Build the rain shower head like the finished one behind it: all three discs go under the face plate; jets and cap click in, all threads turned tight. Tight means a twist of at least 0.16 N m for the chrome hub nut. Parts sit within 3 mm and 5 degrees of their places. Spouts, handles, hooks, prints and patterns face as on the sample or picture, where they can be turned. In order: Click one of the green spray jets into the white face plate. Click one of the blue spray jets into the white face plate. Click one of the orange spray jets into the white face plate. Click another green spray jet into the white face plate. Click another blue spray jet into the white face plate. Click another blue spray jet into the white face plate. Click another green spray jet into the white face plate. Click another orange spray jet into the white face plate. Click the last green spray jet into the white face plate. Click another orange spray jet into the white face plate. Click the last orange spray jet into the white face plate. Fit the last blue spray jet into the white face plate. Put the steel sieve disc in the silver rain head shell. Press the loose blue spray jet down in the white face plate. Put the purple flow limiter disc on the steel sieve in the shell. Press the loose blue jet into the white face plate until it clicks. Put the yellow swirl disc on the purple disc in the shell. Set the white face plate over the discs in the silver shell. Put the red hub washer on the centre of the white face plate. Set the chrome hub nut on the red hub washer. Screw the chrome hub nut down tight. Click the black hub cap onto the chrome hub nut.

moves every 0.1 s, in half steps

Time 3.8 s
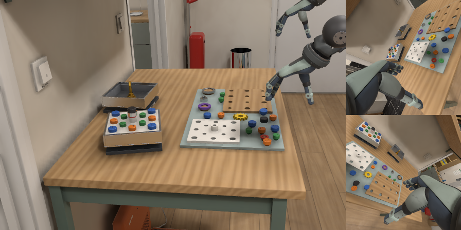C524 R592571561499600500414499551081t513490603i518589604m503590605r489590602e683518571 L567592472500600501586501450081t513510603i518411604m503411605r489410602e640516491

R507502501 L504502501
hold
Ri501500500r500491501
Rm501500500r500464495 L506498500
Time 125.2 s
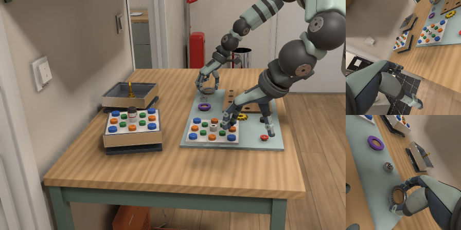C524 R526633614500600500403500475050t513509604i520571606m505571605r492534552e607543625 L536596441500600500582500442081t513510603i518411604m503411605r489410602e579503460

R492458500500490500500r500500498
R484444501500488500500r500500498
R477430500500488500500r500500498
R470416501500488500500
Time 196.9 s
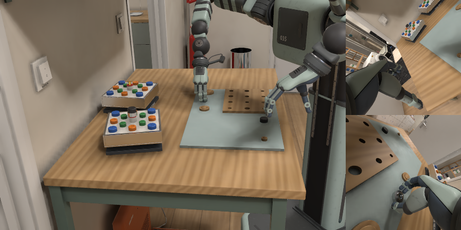C524 R519635593500600500485500401033t512517605i520562605m505563605r492534555e532547674 L564596463500600500600500497081t513510603i518411604m503411605r489410602e589503503

R503502500t500505500i500495500m500496500
Rt500504500i500495500m500496500
Rt500504500i500495500m500496500
Rt500501500i500499500m500498500
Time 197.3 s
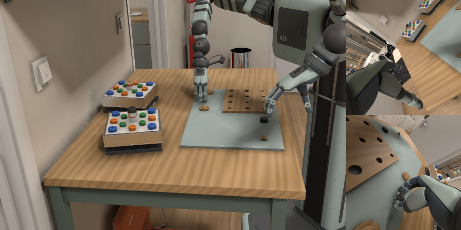C524 R519636592500600500485500401024t512521605i520558606m505558605r492534555e532548674 L564596463500600500600500497081t513510603i518411604m503411605r489410602e589503503

R501488501t501507498i499498499
R499476501t502514496i499495498m500496498r500500498
R483468500500502500500t502518495i499492498m500494498
R460462500i499491498m500493497r500500497
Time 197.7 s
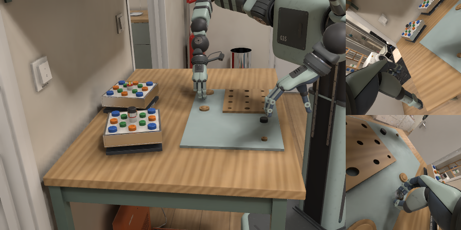C524 R518631593500600500484500401021t513524604i520559605m505557604r492534554e533546675 L564596463500600500600500497081t513510603i518411604m503411605r489410602e589503503

R439458502i499489497m500494498
R422460502501502501500i498488497r500500498
R411460502m500497500r500500498
R405462502
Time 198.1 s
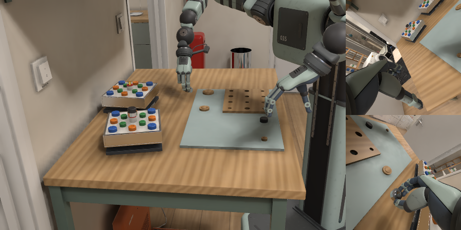C524 R501623593500600500483500401019t512525604i520559605m505553604r492534551e532540672 L564596463500600500600500497081t513510603i518411604m503411605r489410602e589503503

R404464503500502500500i498487497m500499500r500500498
R404466503
R402468502r500501498e470494453
R402470502
